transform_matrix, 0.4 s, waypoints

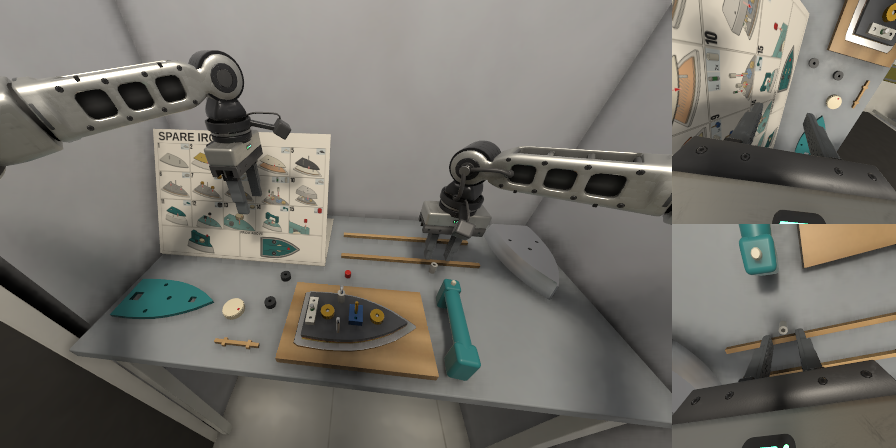R 494 -185 57, 0 1 -100, 1 100 1, 32. L 501 217 172, 0 0 -100, -100 0 0, 58. Base. Camera 126 8 412, 79 7 -61, 9 -100 0
right matrix: -1.000 0.011 0.001 0.494 0.011 1.000 0.008 -0.185 -0.001 0.008 -1.000 0.057; gripper: 0.032
left matrix: -0.005 -1.000 -0.003 0.501 -1.000 0.005 -0.002 0.217 0.002 0.003 -1.000 0.172; gripper: 0.058
base: 0.000 0.000 0.000

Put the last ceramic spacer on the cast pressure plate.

right matrix: -1.000 0.012 0.002 0.492 0.012 1.000 0.003 -0.186 -0.002 0.003 -1.000 0.028
